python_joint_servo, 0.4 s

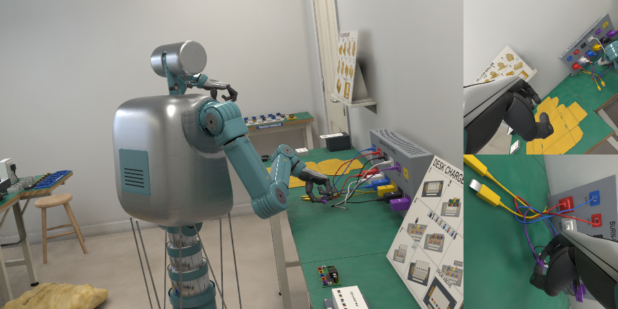R joints 10 25 -22 122 -23 -108 32, 389 -344 826, -23 -45 -86, 89 -45 0, 4, tips 18 33 106, 18 60 108, 7 44 63. L joints 71 44 -24 127 78 -91 22, 442 154 1172, 18 -18 -97, -69 68 -26, 13, tips 17 -28 107, 17 -67 108, 6 -44 74. Torso joints 299. Base. Camera -1052 -1556 1424, 64 74 -20, 73 -67 -15
right.servo_j([0.173, 0.440, -0.385, 2.133, -0.403, -1.891, 0.564])
right.gripper.move(0.004)
right.move_thumb(0.018, 0.033, 0.106)
right.move_index(0.018, 0.060, 0.108)
right.move_middle(0.007, 0.044, 0.063)
left.servo_j([1.239, 0.765, -0.412, 2.219, 1.368, -1.596, 0.378])
left.gripper.move(0.013)
left.move_thumb(0.017, -0.028, 0.107)
left.move_index(0.017, -0.067, 0.108)
left.move_middle(0.006, -0.044, 0.074)
torso.move(0.299)
base.move(0.000, 0.000, 0.000)

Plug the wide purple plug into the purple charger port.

right.servo_j([0.120, 0.487, -0.340, 2.199, -0.368, -1.883, 0.548])
right.gripper.move(0.000)
right.move_thumb(0.018, 0.042, 0.102)
right.move_index(0.019, 0.052, 0.104)
right.move_middle(0.007, 0.045, 0.063)
left.servo_j([1.240, 0.764, -0.413, 2.220, 1.367, -1.597, 0.380])
